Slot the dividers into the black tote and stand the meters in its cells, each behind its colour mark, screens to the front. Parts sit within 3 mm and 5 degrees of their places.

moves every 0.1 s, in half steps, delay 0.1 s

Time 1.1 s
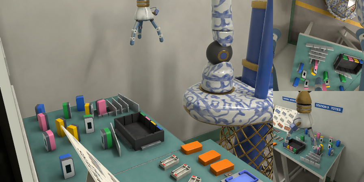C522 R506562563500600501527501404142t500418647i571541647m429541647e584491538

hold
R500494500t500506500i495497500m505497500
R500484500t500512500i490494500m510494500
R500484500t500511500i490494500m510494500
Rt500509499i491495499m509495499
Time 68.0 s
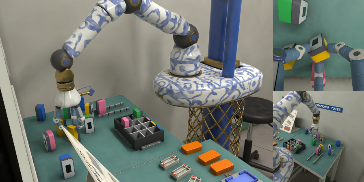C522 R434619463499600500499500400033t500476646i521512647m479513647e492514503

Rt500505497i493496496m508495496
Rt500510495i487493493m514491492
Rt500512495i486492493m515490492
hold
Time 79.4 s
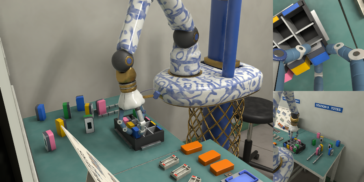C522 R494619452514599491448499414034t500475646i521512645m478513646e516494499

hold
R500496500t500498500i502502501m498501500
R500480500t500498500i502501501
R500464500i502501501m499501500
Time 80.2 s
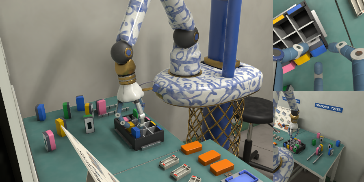C522 R493612452513599491450499413043t500470646i525515646m474515646e519490502

R403500500496460511500
R387500499496452513500
R380500501497450516500
R378500500499448516500
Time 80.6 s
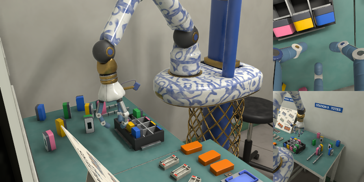C522 R474611452508599492477494403048t500468646i527516646m473516646e510495503

R380500499499448516500
R380500499501448515500
R380500499501448515500
R380502499501450515500
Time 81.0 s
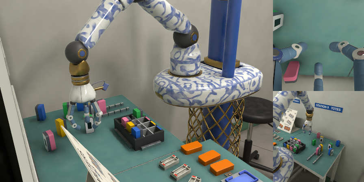C522 R447611452501600494516494402048t500468646i528516646m472516646e498506503

R382502499503452516500
R391504498504454514500
R418510499503464511500
R448512498501478509500
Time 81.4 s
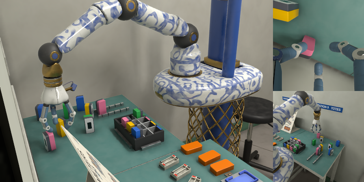C522 R422611453493600495551500414048t500468646i528516646m472516646e487522503

R475508498500490506500
hold
hold
R501498498500500500500
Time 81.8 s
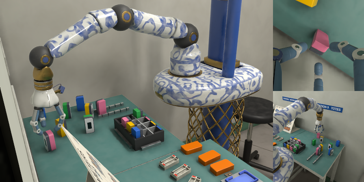C522 R415613453490599495560502420048t500468646i528516646m472516646e484528502

hold
hold
hold
hold
R500516500500502500500
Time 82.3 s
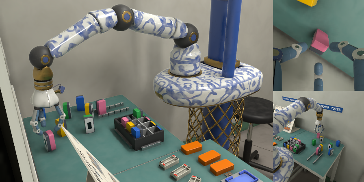C522 R415613452490599495560502420048t500468646i528516646m472516646e484529502

R501530503500504500500t500502500i498499500m502499500
R499530502t500508500i493496500m507496500
R500522500t500511500i490494500m510494500
R500514500t500511500i490494500m510494500
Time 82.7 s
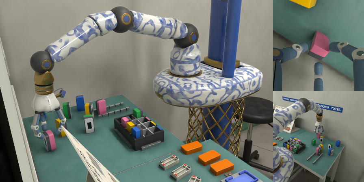C522 R415618453490599496558502419043t500470646i526515646m474515646e483531502

Rt500502499i497498499m504498499
R502502501t500504498i492496496m508496496
Rt500509495i486492492m514493492
Rt500509496i487494493m513494493
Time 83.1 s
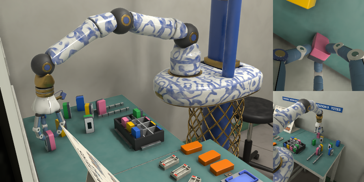C522 R415620452490599495558502419031t500477646i521511646m479511647e483532502

R500500500t500506498i490496496m510496496
R500498500t500506498
R500482500
R502462501500502500500m510496496
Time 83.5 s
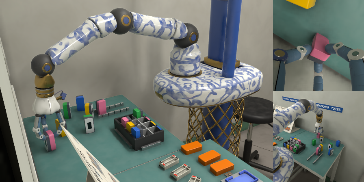C522 R415620452490599496558502419029t500477646i520511646m480511646e483532501

R510438503500512500500
R523422507500524500500i489495495m511495495
R546418515500548500500t500508497i487495494m512495494
R567430522500572500500t500509496i485494493m514494493
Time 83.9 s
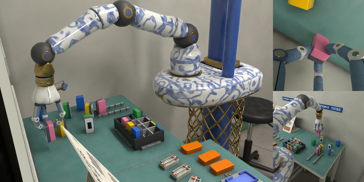C522 R417608453489599496551502414029t500478646i521511646m480511646e486523503

R579456524499586497500t500510496i484493493m515493493e567416495
R582480525499590497500i485493493
R584494527501592498500t500509496
R584498527501594498500t500507497i484494493m515494493
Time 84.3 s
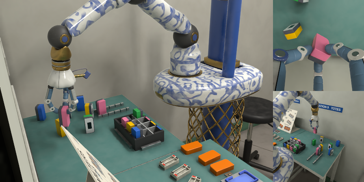C522 R433598458489599501494500400027t500480645i520511646m480510645e500504502

R584500527501594498500
R584502527501594498500
R584500527501594498500m516495493
R584500527501594498500
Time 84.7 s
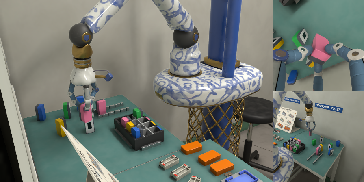C522 R451598464492599507431500428027t500480645i520511646m480510645e513494501

R584500527501594498500
R584500527501594498500
R584498527501592498500
R584498527500592500500
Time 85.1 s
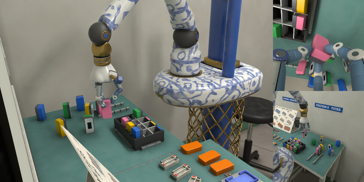C522 R469598470499600509401500490027t500480645i520511646m480510645e525488502

R584500527500594500500
R582500527500592500500
R578500526501588498500i483495492m516496493
R572504524501582498500
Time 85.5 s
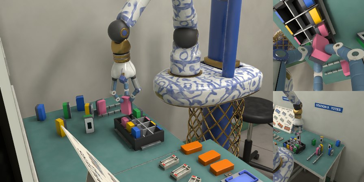C522 R488598476504600507417500556027t500480645i520511646m480510645e535482507

R553508519501562498500
R534510513500538500500m517496493
R515506505500518500500
hold
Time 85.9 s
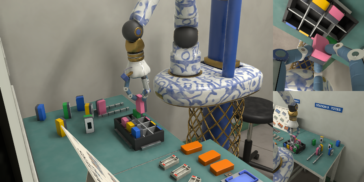C522 R500600480507600503451500587027t500480645i520511645m480511645e541479512

R500500500t500506498
hold
R500502500502500501500i482495492
R501518496503500503500
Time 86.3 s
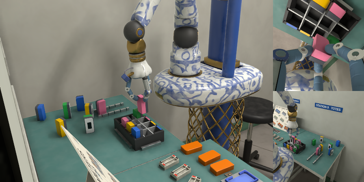C522 R501600480507600503453500588027t500480645i520511646m480511645e541479512

R502534494504502508500
R503536497t500505497
R503528499e499514472
R500526500
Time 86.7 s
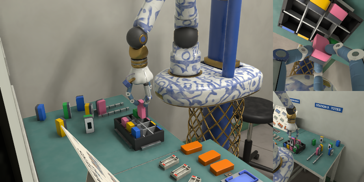C522 R501606479504600506454497589027t500480645i520511646m480511646e541481507

R500530500t500505498i482496492m518495492
R499538502
R500544500m518496492
R500536500
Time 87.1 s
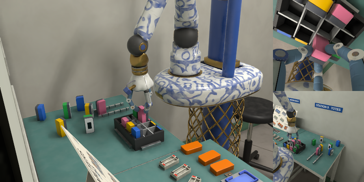C522 R501613479504600506454497589027t500480644i520511646m480511646e539484501

R500522500t500503499i487496495m513496495
R500512500t500501500i495499499m505499499
R500506500t500499500i501500500m499500500
R500502500t500499500i501501500m499501500
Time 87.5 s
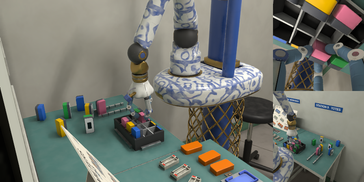C522 R501619479504600506454497589028t500480645i520511646m480511646e536487497

Rt500498500i501501500m499501500
Rt500497500i502501500m499501500
Rt500496500i503502500m498502500
hold
